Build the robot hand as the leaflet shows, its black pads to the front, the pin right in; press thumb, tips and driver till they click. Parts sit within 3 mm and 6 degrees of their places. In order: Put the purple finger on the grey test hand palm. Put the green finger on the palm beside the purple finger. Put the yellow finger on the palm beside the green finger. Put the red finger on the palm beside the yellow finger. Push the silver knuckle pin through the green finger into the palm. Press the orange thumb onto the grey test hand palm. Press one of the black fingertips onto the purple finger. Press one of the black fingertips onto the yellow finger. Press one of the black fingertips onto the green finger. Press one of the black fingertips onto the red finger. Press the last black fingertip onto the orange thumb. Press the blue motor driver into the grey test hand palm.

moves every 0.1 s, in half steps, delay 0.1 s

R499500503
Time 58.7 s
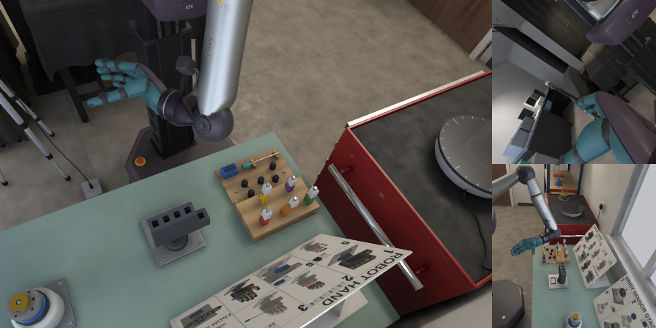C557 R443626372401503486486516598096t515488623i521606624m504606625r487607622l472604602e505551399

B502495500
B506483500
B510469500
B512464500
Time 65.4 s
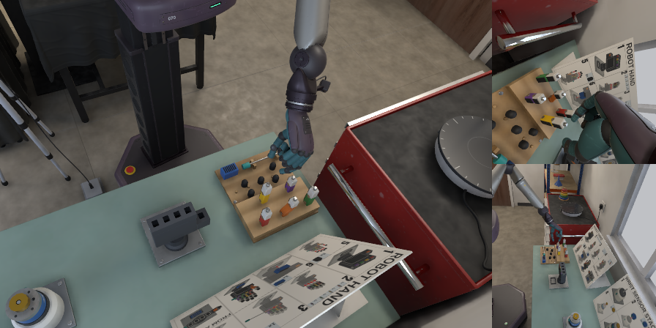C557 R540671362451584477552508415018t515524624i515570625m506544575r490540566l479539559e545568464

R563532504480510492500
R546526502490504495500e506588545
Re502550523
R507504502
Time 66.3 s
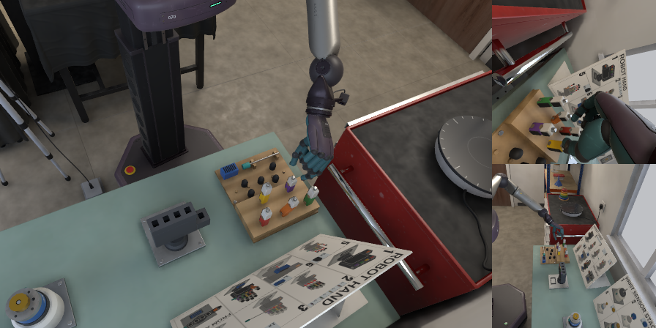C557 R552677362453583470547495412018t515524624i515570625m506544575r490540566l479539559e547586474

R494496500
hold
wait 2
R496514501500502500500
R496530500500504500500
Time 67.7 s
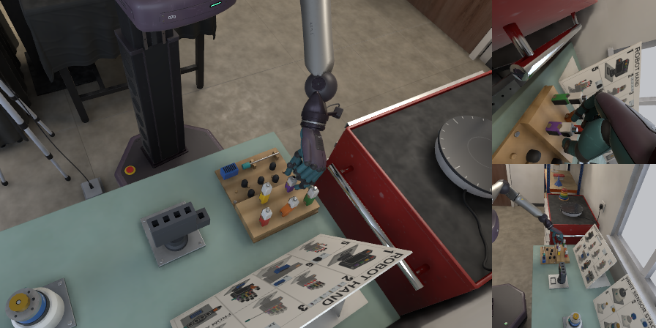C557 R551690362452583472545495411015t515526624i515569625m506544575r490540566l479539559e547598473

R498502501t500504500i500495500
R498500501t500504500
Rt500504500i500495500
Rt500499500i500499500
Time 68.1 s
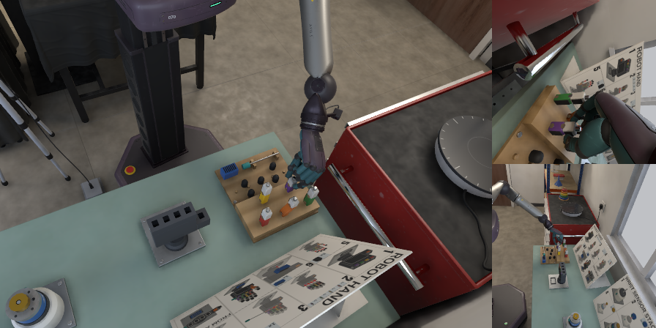C557 R551690362452583472545495411009t515530624i515564626m506544575r490540566l479539559e547599473

Rt501505498i501494498m500500499r500500499
Rt501511496i502488496m500500497r500500497l500500498
Rt501516495i502485495l500500497
R496496501m500500497r500500497
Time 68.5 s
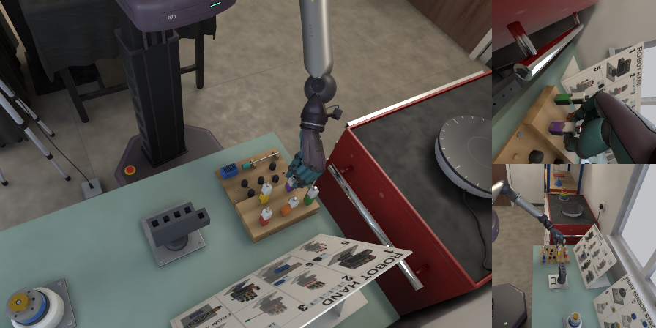C557 R551690362452583472545495411008t515531624i516562625m506544574r490540565l479539559e547599473

R496480501t501515496m500500497r500500497l501500497
R496462500m500500497r500500497
R495436498m500500497r500500497l501501498
R490418495m500500497r500500497l500500498
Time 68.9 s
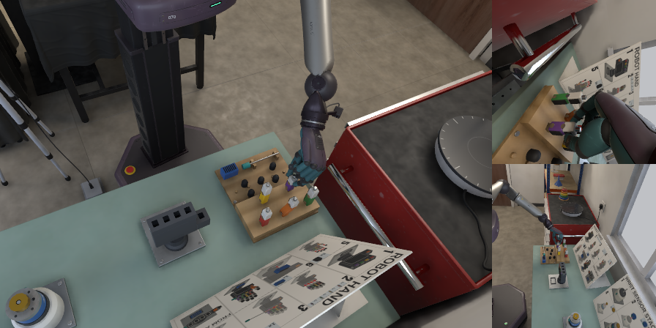C557 R551686362452583472545495411007t515531624i515562625m506544570r490540561l479539555e548593474

R477398489
R460388483m500500497r500501497l500500498
R443386472
R430394466m500500497
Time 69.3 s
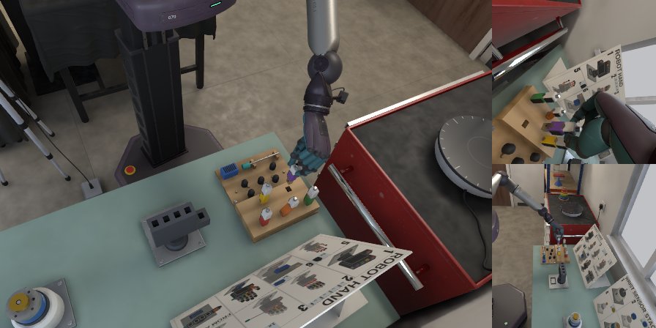C557 R546668360453583472545495411007t515531624i515562625m506544566r490540558l479539553e546575471

R417406460500498500500m500500497r499501499l500501499
R407416456
R399428452
R393440448m500501499r500502499l500501499
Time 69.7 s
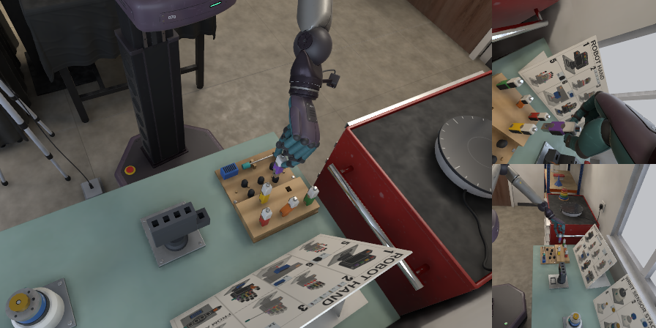C557 R532652352453583471546495411007t515531624i515562625m507544563r490541557l478540552e540554461

R389454447498500501500
R386464444
R383476443
R382486441
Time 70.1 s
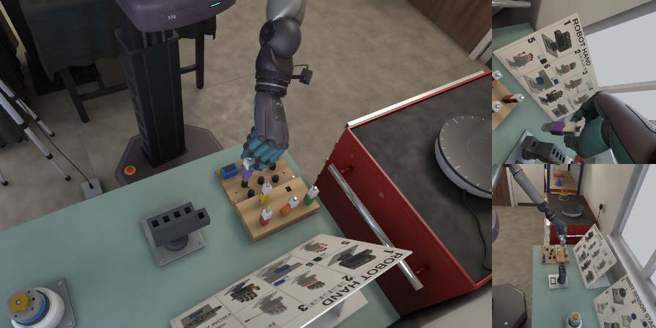C557 R512644343453583471546495411007t515531624i515562625m507545562r490543556l478541551e531541443

R380498442500498500500
R381508444
R383520443
R388530445
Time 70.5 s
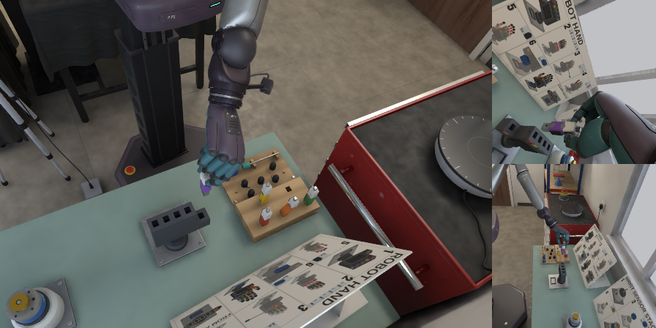C557 R491644332453583470546495412007t515531624i515562625m507545562r490543556l478541551e518534422

R399538452498500501500
R415540461
R442538475
R465534485
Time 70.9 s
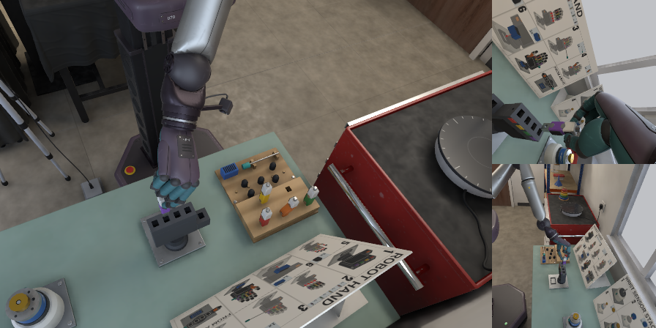C557 R474651323452582470546495412007t515531624i515562625m507545562r490543556l478541551e509538406

R485522495
R493510498
hold
hold
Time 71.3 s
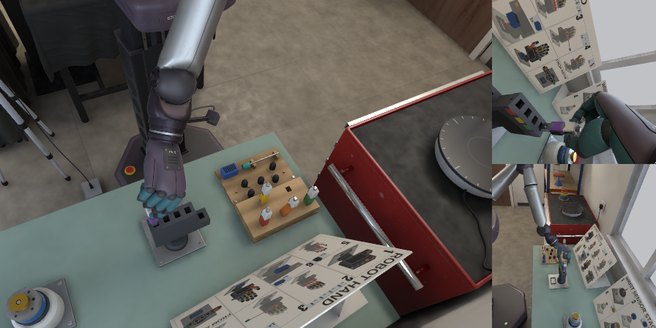C557 R471655321452582470546495412007t515531624i515562625m507545562r490543556l478541551e508540403

hold
hold
hold
R501498504
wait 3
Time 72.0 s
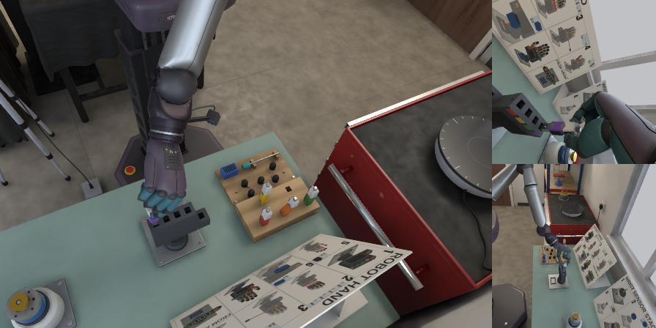C557 R472655322452583470546495412007t515531624i515562625m507545562r490543556l478541551e508540404

R498500501
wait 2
R499502503
R501504502
R501506502
R501508502
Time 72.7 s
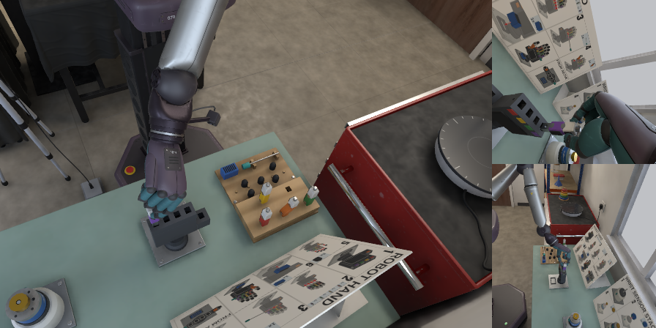C557 R472655322452583470546495412007t515531624i515562625m507545562r490543556l478541551e509541403

R499510503
R498510501
R498510501499498498500
R496512501
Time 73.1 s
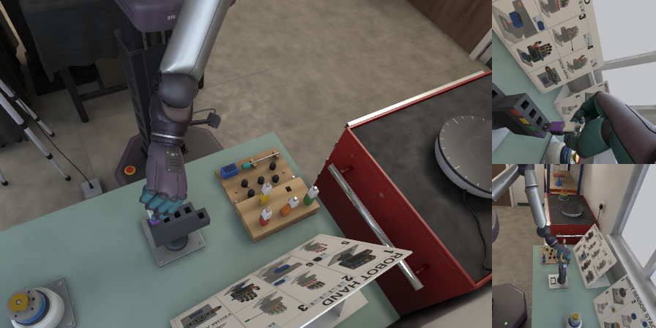C557 R472657322452583470547494412007t515531624i515562625m507545562r490543556l478541551e509542402

R497512503501498497500
R496514501501498497500
R496512501e499512492
R496512501499498498500
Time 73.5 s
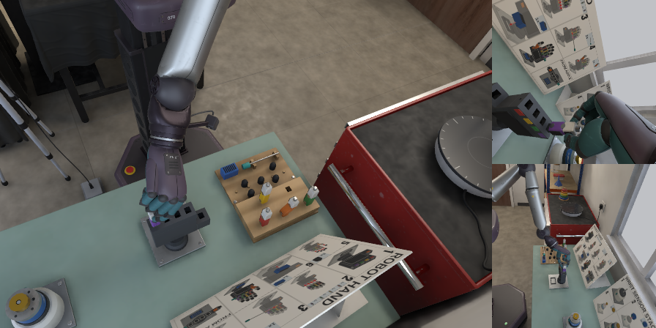C557 R472660322454583470548494412007t515531624i515562625m507545562r490543556l478541551e508544400

R499510503
hold
hold
hold
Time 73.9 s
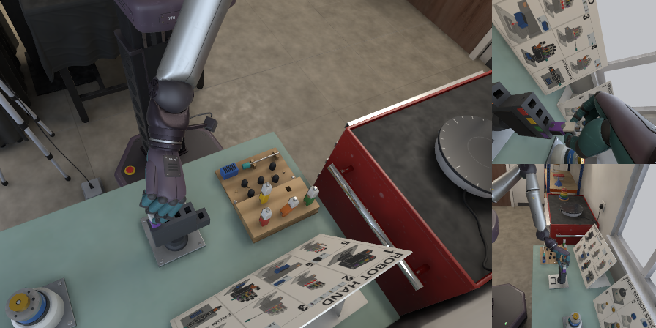C557 R472661322455583469548494413008t515531624i515563625m507545562r490543556l478541551e509545400

R498498501t501507498i501493498
Rt501500500i500499500
Rt500498500i500502500
R501498504t500496500i500504500
R514496514t500496500i500504500
R534494528t500500499i500500499
R561498544502500499500t500496500i500503500m500499505r500498503l501498502
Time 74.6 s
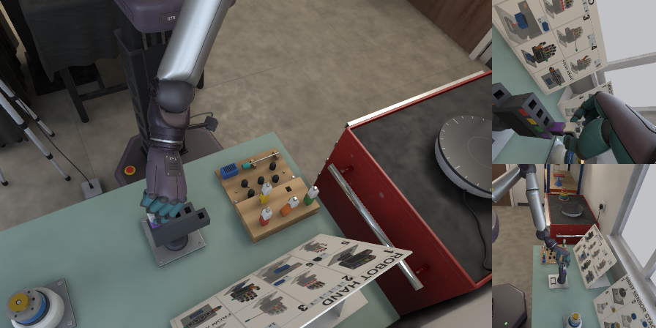C557 R473661323455584469548494413014t515527624i515567625m507545562r490543556l478541551e511544402

R585504556i500503500m500499506r500498506l501498505
R601510561m500500506r500500505l500499504
R608514560503500501500m500500503r500499503l500501504
R610516555m500500502r500500502l500500504
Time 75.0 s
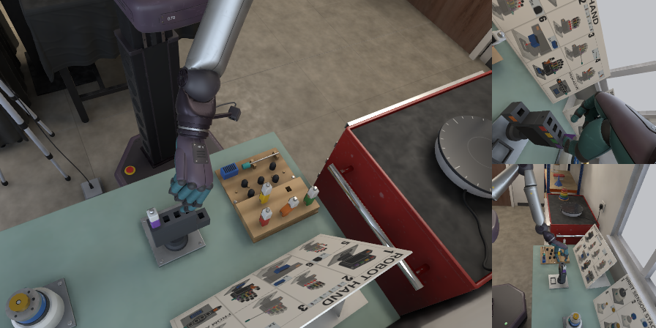C557 R489662333455584470548494413018t515524624i515569625m507544568r490541561l478540555e524546415

R611520553504500500500m500500502r500500502l501499504
R614520548504502499500m500500502r500500502
R615522545504502499500m500500502r500500502
R617522540m500500502r500500502
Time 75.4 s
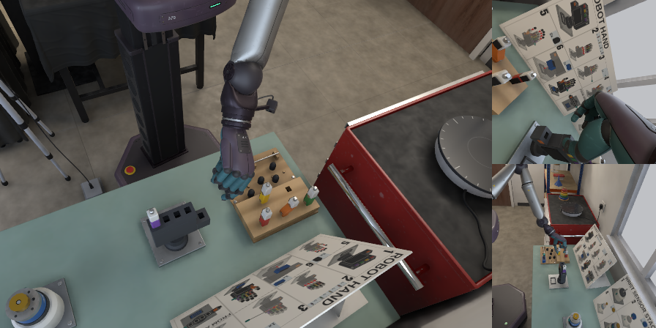C557 R509665342455585472548497412018t515524624i515570625m507544570r490541564l479539559e537554433

R618522537502500499500m500500502r500500502
R619522533504500499500m500500502
R617522529r500499501
R618524525504500500500m500500502
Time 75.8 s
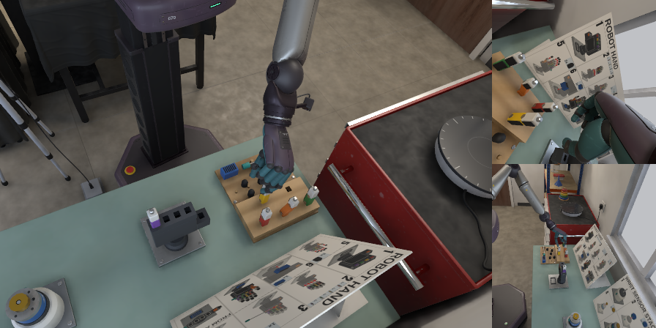C557 R531670348455585474547498412018t515524624i515570625m507544573r490541566l479539559e545567452

R619524522
R613524518
R603522513502500499500
R583520510
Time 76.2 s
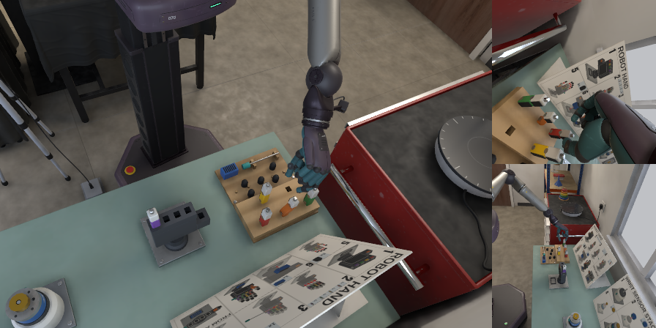C557 R552674352454586475547500412018t515524624i515570625m507544574r490540566l479539559e548582462

R558516506
R531510503
hold
hold
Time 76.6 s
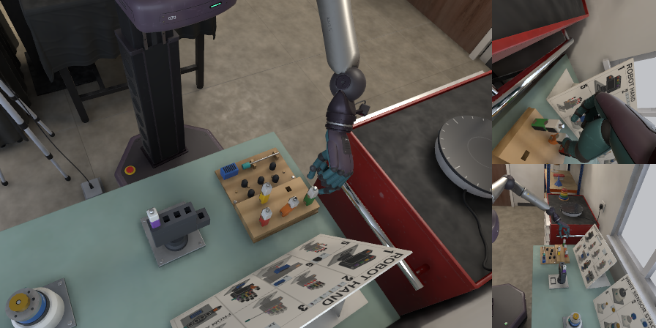C557 R563677353454586476547500412018t515524624i515570625m507544574r490540566l479539559e549588463

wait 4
R496498500
hold
hold
hold
R497512499500502500500
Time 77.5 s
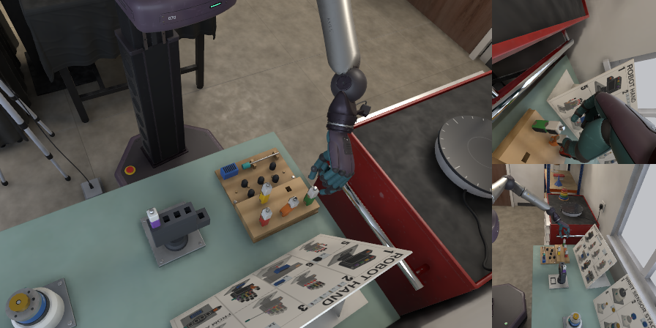C557 R563677353455586476547500412018t515524624i515570625m507544574r490540566l479539559e549588463

R497526499500504500500
R497536499
R498534501501504497500
R498526501
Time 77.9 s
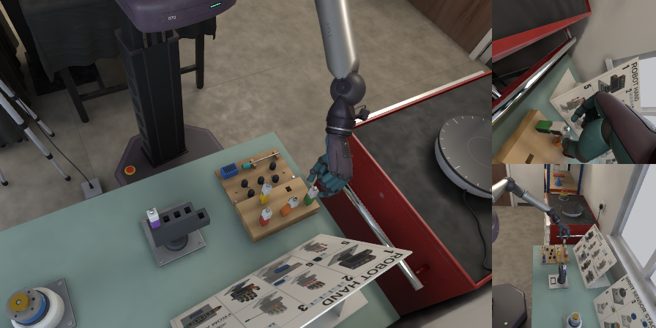C557 R563682353454586477546500411018t515524624i515570625m507544574r490540566l479539559e549593462

R498520501t501504500i500496500
R498512501
Rt500504500i500496500
R496502501t500504500i500496500
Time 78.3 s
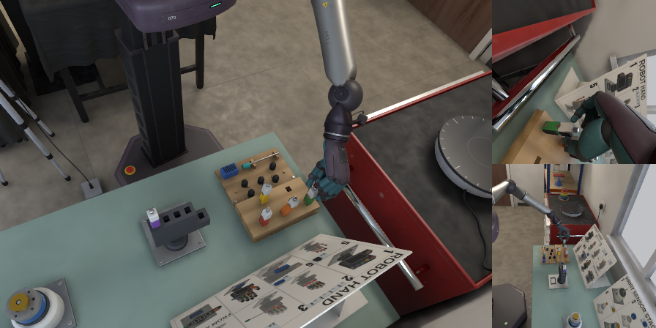C557 R563686353455586478545500411013t515527624i515567625m507544574r490540566l479539559e549595461

Ri500496500
Rt500503500i500496500
Rt500501500i500496500
Rt500503499i500497499
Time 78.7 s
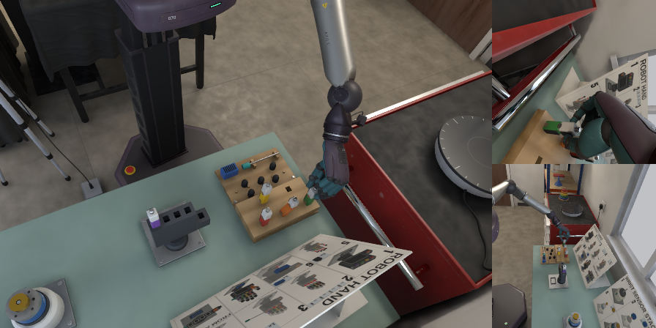C557 R563686353455586478545500411009t515529624i515563626m507544574r490540566l479539559e549595461

Rt501509497i501491497m500500497r500501498l500501498
Rt501515495i502486495r500500497l501500497
R498496501t501515496m500500497
R498480501m500500497r500500497l501500497
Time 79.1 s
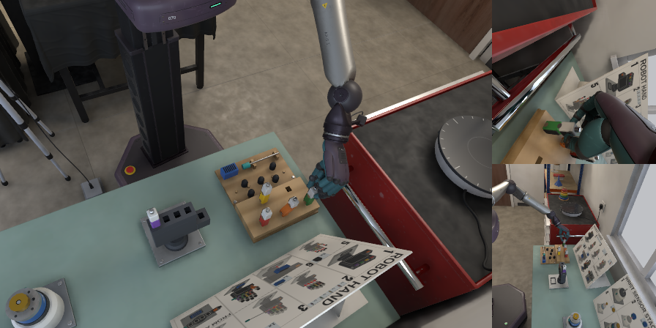C557 R563686353455586478545500411007t515531624i515562625m507544572r490540563l479539557e549595461

R497460499i502486495m500500497r500500497
R493436498m500500497l500500498
R486418497m500500497r500500497l500500498
R469400492
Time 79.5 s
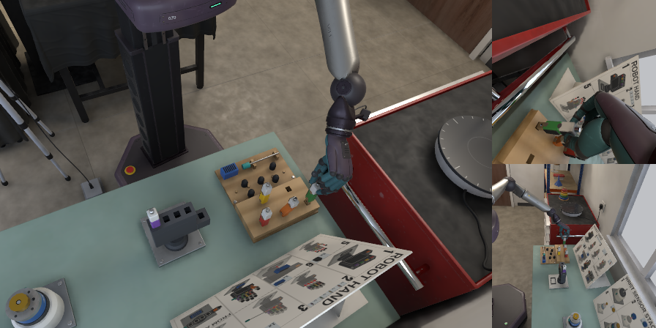C557 R562676353455586478545500411007t515531624i515562625m507544568r490540560l479539554e549587462

R452392486m500500497r500501497l500501498
R430394479
R416404474m500500497l500501498
R402418470500498500500m500500497r499501498
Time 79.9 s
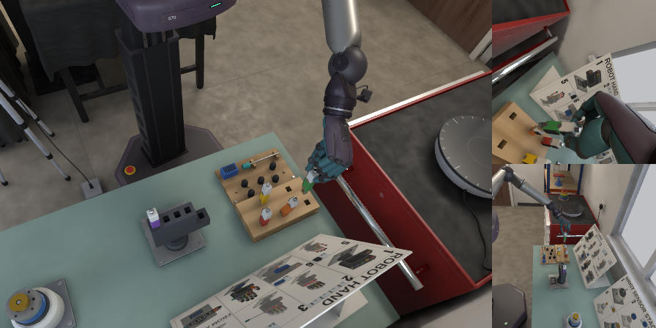C557 R552658349455586478545500411007t515531624i515562625m507544565r491541558l479540552e545568460

R394428467
R387438465
R384446464499500503500m499501500r500502499l500501499
R382452463
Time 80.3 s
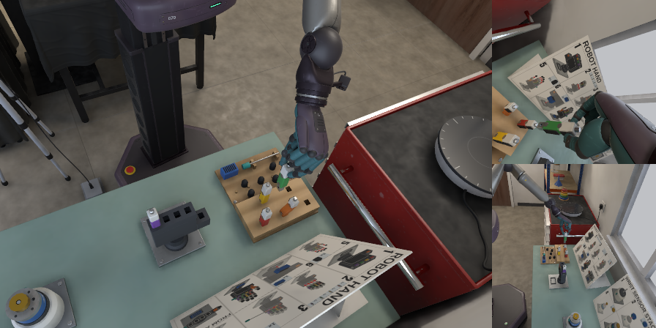C557 R532646343455586477546500411007t515531624i515562625m507544563r490542556l478541551e537549450

R380460463
R377466462500500500500
R375472461
R375478461500498500500
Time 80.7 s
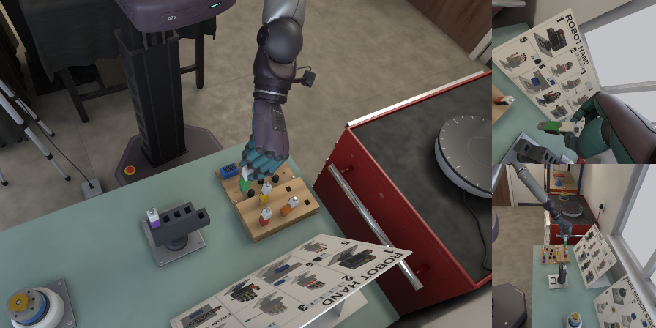C557 R511640336454586477546500411007t515531624i515562625m506545563r490543556l478542550e524535437

R375484461
R375496461
R377508462
R391528466
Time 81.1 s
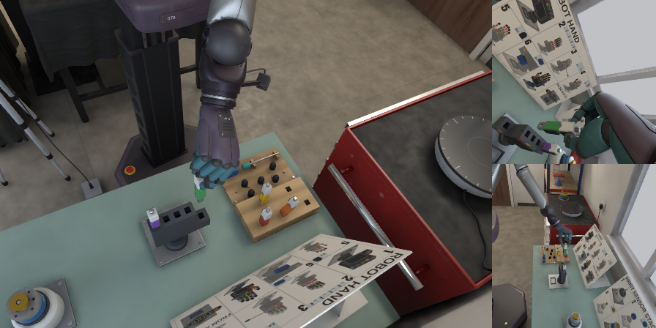C557 R489639328454586476546500411007t515531624i515562625m506545563r490543556l478542550e506526421

R413546472
R445554484
R472550493e474524448
R489532500e486516469
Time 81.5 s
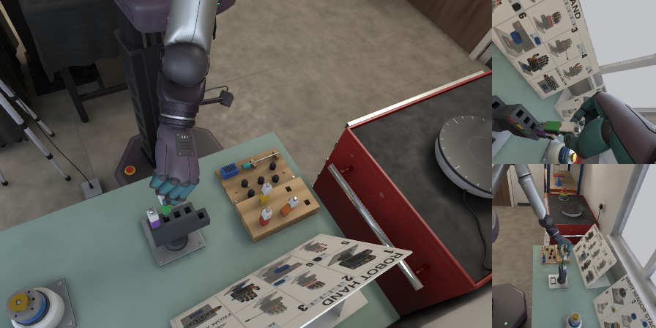C557 R477648324454586477547500411007t515531624i515562625m506545563r490543556l478542550e497529408

R496514501e493508486
Re500504496
hold
hold
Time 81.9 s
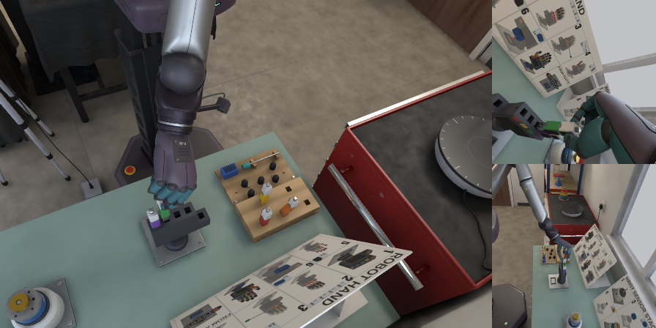C557 R477650324455586476546500411007t515531624i515562625m506545563r490543556l478542550e496530406

R499500503
R499504503
R501508502
R501510502
R501508502
